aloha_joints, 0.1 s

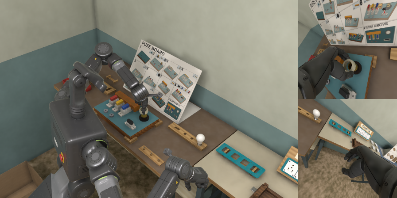R joints 122 103 -96 129 81 -75 27, 361 -416 171, 0 0 -100, 100 0 0, 28, tips 15 25 125, 24 68 125, 7 68 125, -10 41 66, -21 39 59. L joints 120 32 -115 119 78 -98 140, 445 183 109, 0 -1 -100, -53 -85 1, 40, tips 15 -18 124, 24 -73 125, 6 -74 125, -10 -42 56, -22 -41 51. Torso joints 222. Base. Camera -204 -1044 1272, 38 69 -62, 88 -48 1
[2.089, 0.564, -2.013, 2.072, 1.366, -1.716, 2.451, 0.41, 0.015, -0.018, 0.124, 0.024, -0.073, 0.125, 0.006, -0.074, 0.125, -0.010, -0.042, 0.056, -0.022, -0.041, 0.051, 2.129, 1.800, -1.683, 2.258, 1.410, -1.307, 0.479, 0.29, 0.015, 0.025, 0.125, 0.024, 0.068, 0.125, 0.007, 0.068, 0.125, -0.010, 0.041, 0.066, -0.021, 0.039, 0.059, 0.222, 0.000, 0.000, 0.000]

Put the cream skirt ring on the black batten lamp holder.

[2.077, 0.561, -2.019, 2.064, 1.353, -1.709, 2.451, 0.26, 0.016, -0.036, 0.120, 0.023, -0.063, 0.123, 0.006, -0.065, 0.123, -0.010, -0.042, 0.057, -0.021, -0.041, 0.051, 2.129, 1.800, -1.683, 2.258, 1.410, -1.307, 0.479, 0.29, 0.015, 0.025, 0.125, 0.024, 0.068, 0.126, 0.007, 0.068, 0.125, -0.010, 0.041, 0.066, -0.021, 0.039, 0.059, 0.222, 0.000, 0.000, 0.000]
